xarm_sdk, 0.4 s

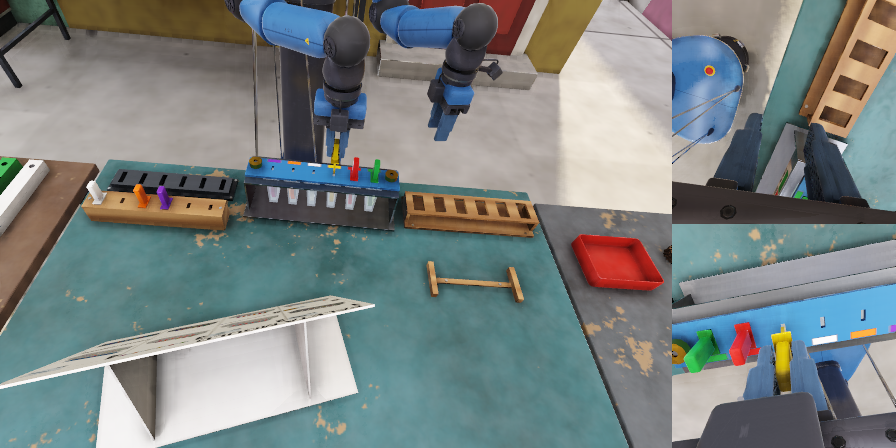R 468 110 185, 0 0 -100, -3 -100 0, 15. L 376 340 189, 0 0 -100, 99 16 0, 38. Base. Camera 1072 86 692, -62 5 -78, -3 100 8
right.set_servo_cartesian([468.3, 110.0, 184.7, -179.9, -0.1, -1.7])
right.set_gripper_position(138)
left.set_servo_cartesian([376.0, 340.1, 189.2, -179.9, -0.1, 99.2])
left.set_gripper_position(343)
base.move(0.0, 0.0, 0.0)

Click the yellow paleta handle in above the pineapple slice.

right.set_servo_cartesian([467.5, 109.2, 158.6, -180.0, -0.1, -1.7])
right.set_gripper_position(56)
left.set_servo_cartesian([376.0, 340.3, 189.1, -179.9, -0.1, 99.2])
base.move(0.0, -0.1, 0.0)
